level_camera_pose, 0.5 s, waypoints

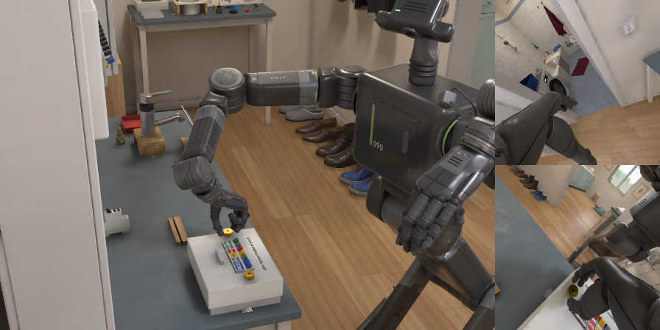R -44 895 1416, 1 100 -1, 82 0 57, 28, tips 15 25 124, 24 68 125, 6 68 125, -10 40 66, -22 39 59. L 289 545 863, 0 100 1, 85 0 52, 96, tips 15 12 123, 21 -106 124, 4 -106 125, -13 -107 122, -28 -104 102. Base. Camera 991, 0 45 89, 100 -1 0
R489724604501600499582500557028t500500500i500500500m500500500r500500500l500500500 L572636466500600501585500552096t500500500i500500500m500500500r500500500l500500500 B500500500

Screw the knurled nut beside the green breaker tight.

R489725604500600500525500597020t500504501i500496500m500496501r500500501
